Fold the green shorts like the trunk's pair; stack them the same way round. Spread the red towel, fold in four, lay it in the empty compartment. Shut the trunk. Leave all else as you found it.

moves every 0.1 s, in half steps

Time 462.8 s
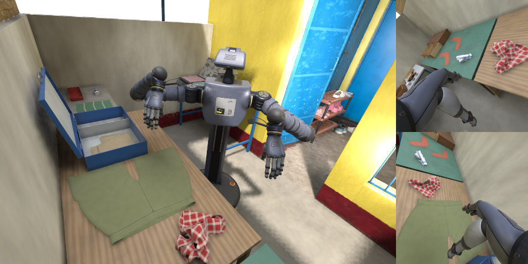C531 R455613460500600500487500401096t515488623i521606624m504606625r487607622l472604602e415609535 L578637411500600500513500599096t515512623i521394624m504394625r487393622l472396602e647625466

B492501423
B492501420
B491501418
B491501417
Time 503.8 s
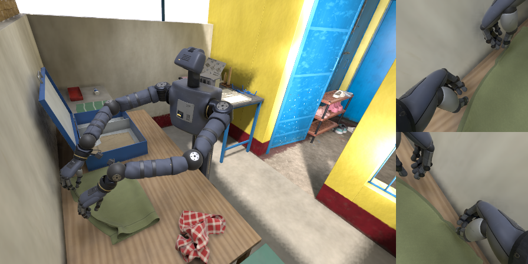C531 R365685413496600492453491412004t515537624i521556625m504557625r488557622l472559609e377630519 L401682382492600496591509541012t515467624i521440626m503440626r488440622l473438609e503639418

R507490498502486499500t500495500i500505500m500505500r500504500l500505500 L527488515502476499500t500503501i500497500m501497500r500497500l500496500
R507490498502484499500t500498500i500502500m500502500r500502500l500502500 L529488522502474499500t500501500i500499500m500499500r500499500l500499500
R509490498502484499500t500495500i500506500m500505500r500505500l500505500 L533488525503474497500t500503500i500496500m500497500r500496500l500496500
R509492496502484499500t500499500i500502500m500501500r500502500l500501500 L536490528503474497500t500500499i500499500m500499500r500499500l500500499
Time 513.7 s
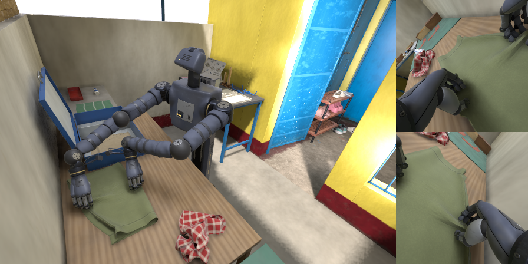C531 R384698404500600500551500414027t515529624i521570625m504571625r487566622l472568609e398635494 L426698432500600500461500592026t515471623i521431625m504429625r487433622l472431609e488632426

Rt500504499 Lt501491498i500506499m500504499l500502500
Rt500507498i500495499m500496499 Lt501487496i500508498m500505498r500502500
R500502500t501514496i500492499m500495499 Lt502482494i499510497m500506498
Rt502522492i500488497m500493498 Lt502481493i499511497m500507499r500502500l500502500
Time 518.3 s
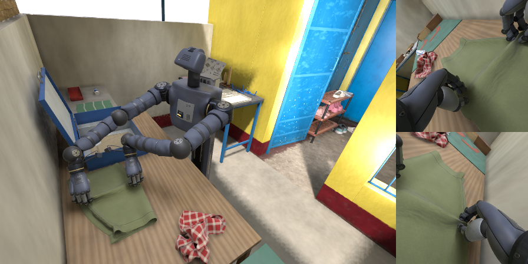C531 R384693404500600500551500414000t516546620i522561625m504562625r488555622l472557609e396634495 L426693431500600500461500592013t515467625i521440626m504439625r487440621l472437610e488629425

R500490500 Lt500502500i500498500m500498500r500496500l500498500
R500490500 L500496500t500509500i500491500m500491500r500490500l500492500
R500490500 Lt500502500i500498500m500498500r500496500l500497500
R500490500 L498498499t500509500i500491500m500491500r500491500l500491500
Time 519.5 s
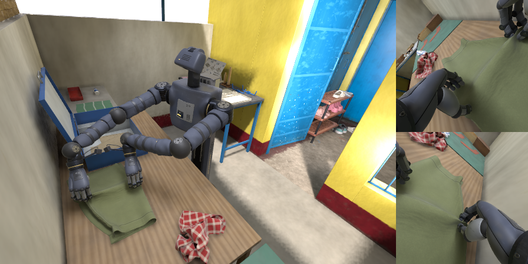C531 R384688404500600500551500414000t516546620i522561625m504561625r488555622l472557609e393632497 L425692431500600500461500592052t515486625i521420626m504419625r487419621l473417609e488629425

R500494500 Lt500503500i500498500m500498500r500498500l500498500
R500494500 Lt500508500i500493500m500493500r500493500l500496500
R500494500 L501498498t500503500i500497500m500497500r500497500l500497500
Lt500507500i500493500m500493500r500492500l500494498
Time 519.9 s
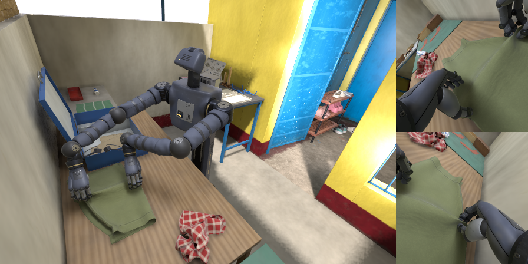C531 R384687404500600500551500414000t516546620i522561625m504561625r488555622l472557609e393631497 L425691431500600500461500592064t515493625i521414626m504413625r487413621l472411609e488629425

R501496502 Lr500495500
Lt500507500i500493500m500493500r500493500l500494498
R500498500
hold
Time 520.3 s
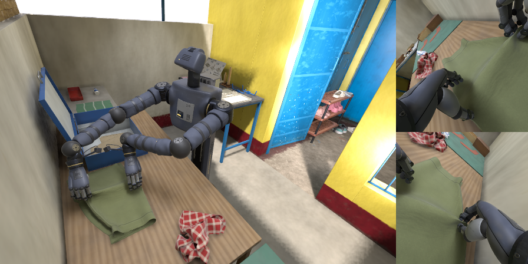C531 R384687404500600500551500414000t516546620i522561625m504561625r488555622l472557609e393631498 L425691431500600500461500592079t514500625i521406626m504406625r487405622l472406607e488629425

L500500500
hold
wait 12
L498506499
L499512498
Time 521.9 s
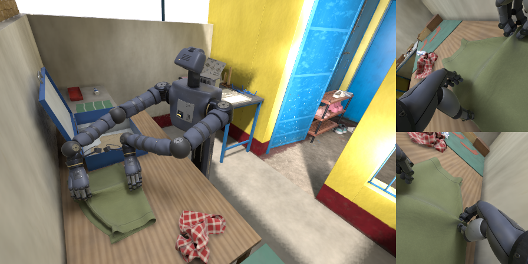C531 R384686404500600500551500414000t516546620i522561625m504561625r488555622l472557609e393631497 L425692431500600500461500592080t514501625i521406626m504406625r487405622l472405607e488629425

L499518498
L499522496
L499522496
L499520496
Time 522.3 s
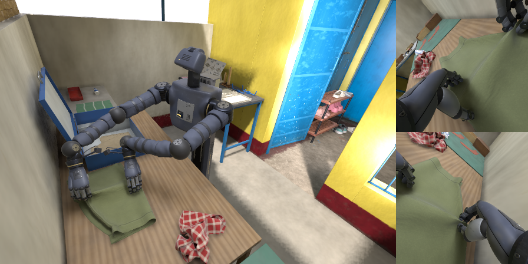C531 R384687404500600500551500414000t516546620i522561625m504561625r488555622l472557609e393631497 L425696430500600500461500592080t514501625i521406626m504406625r487405622l472405607e488631426

L499518496t501501500i500498500r500503500l500501500
L501514498t500495501i499501500m500502500r500505500l500503501
L500510500t501489501i499504500m500503500
Lt501485501i500506500m500504500
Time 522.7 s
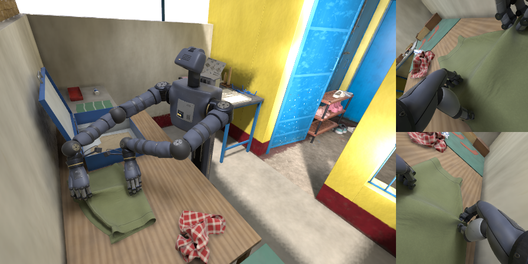C531 R384686404500600500551500414000t516546620i522561625m504561625r488555622l472557609e393631497 L424698429500600499461501592079t514500625i521406626m504406625r487409621l473411609e488632426

hold
Lt501489500i500504500m501504500r500502500l499498500
Lt501494500l499499500
Lr500503500l500501500
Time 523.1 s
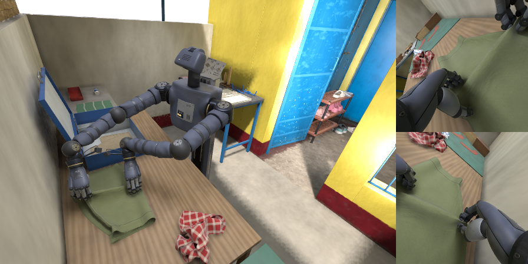C531 R384686404500600500551500414000t516546620i522561625m504561625r488555622l472557609e393631497 L424698429500600500461500592068t515493625i521410626m504409625r487411621l472410609e488632426

Li500503500m500503500r500503500l500503500
Lt501493499i500504500m500504500
Li500505500r500502500
Lt501484499i500509500m500506500r500502500l500501500
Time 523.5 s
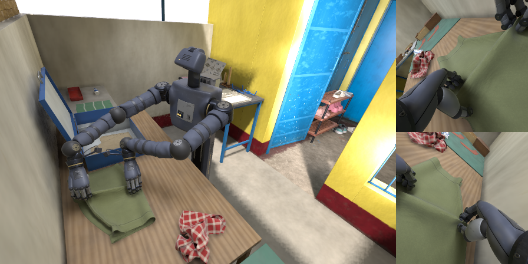C531 R384686404500600500551500414000t516546620i522561625m504561625r488555622l472557609e393631497 L424698429500600500461500592065t515491625i521411626m504411625r487414621l472413609e488632426

Lt501483499i500511500m500508500r500504500l500503500
Lt501486499m500508500r500505500l500505500
L502510501t501493499i500508499m500507500r500507500l500506500
Lt501498499i500505499m500504500r500504500
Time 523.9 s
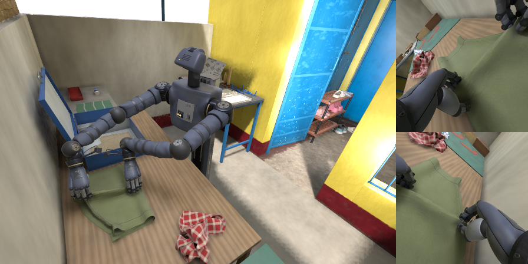C531 R384686404500600500551500414000t516546620i522561625m504561625r488555622l472557609e393631497 L424698429500600499461501592045t515479624i521419625m504419625r487420621l472418609e488632426

Lt500505500i500501500m500501500r500499500l500499500
Lt500509501i500497501m500497501r500495500l500495500
Lt500510501r500495500l500495500
Lt500510501i500496500m500496501
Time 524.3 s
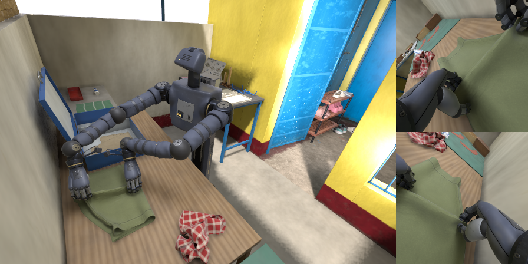C531 R384686404500600500551500414000t516546620i522561625m504561625r488555622l472557609e393631497 L424698429500600499461501592050t515484624i521419626m504419625r487417622l472415609e488632426

Lt500509500l500499500
Lt500508500i500497499m500497500
Lt501503500i500499500m500500501r500502500l500502500
Lt501495500i500502500m500501500r500506500l500506500
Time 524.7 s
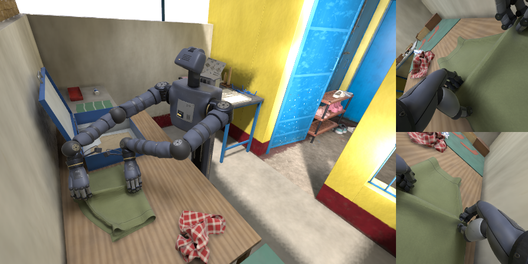C531 R384686404500600500551500414000t516546620i522561625m504561625r488555622l472557609e393631497 L424698429500600499461501592058t514490624i521417625m504417625r487417621l472415609e488632426

Lt501489499i500505500m500502500r500506500l500506500
Lt501484499i500507500m500503500
Lt501485499i500507500m500504500r500502500
Lt501486498i500509499m500506499r500503500l500503500
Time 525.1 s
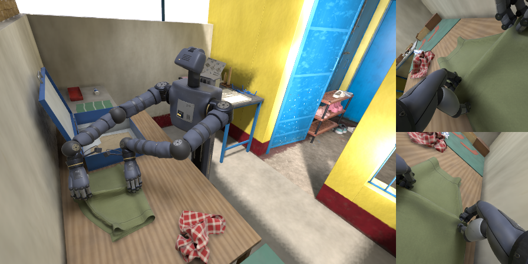C531 R384686404500600500551500414000t516546620i522561625m504561625r488555622l472557609e393631497 L424698429500600499461501592044t515479624i521421625m504419625r487422622l472421609e488632426

Lt501492499m500505500r500504500l500504500
Lm500505500r500505500l500505500
Lt500500501i500504500r500504500l500504500
Lt500501501r500504500l500503500
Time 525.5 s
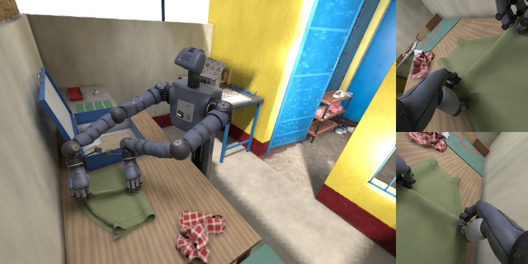C531 R384686404500600500551500414000t516546620i522561625m504561625r488555622l472557609e393631497 L425698429500600499461501592034t515474623i521425625m504424624r487428622l472426609e488632426

Lt500502501l500503500
Li500502500r500502500
Lt500503500r500502500
Lm500502500
Lr501500500
Lt500503501i500500501m500500501r500496500l500497500
Lt500501501m500499501r500498500l500499500
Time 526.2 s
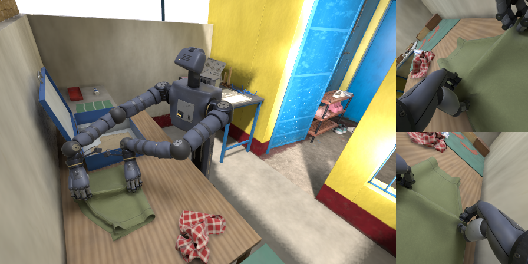C531 R384686404500600500551500414000t516546620i522561625m504561625r488555622l472557609e393631497 L425698429500600499461501592035t515476624i521426625m504425625r488430622l472428609e488632426

Lt500494499i500503499m500501500
Lt501487497i499508498m500504499r500502500l501501500
Ll501501500
Lt502482495i499511498m500506499
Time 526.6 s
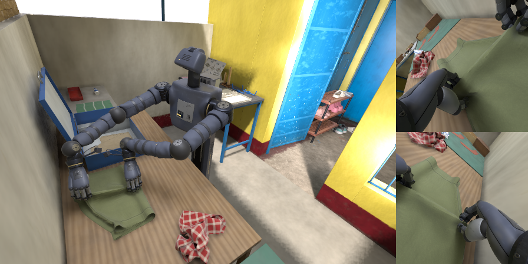C531 R384686404500600500551500414000t516546620i522561625m504561625r488555622l472557609e393631497 L424698429500600499461501592024t516467622i521429624m504427624r488430621l473428609e488632426

R500500500 Lt501483494i500511498m500506499r500501500l500502500
Lt502481493i500513497m500507499r500502500l500502500
Lt501485494i500512497m500507499r500503500l500504500
Lt501487494i500512497m500506499r500503500
